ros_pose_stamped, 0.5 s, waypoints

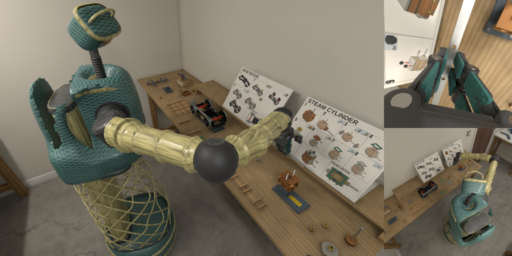R 845 -362 166, 33 6 -94, -92 -21 -34, 14. Base. Camera 226 -985 883, 19 78 -60, 96 -26 -4
pose: {position: {x: 0.8453, y: -0.3621, z: 0.1657}, orientation: {x: -0.770, y: 0.614, z: -0.112, w: 0.131}}
gripper: {position: 0.0137}
base: {forward: 0.0000, left: 0.0000, turn_left: 0.000}

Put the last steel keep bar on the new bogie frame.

pose: {position: {x: 0.7969, y: -0.1727, z: 0.1666}, orientation: {x: -0.770, y: 0.613, z: -0.116, w: 0.134}}
gripper: {position: 0.0000}
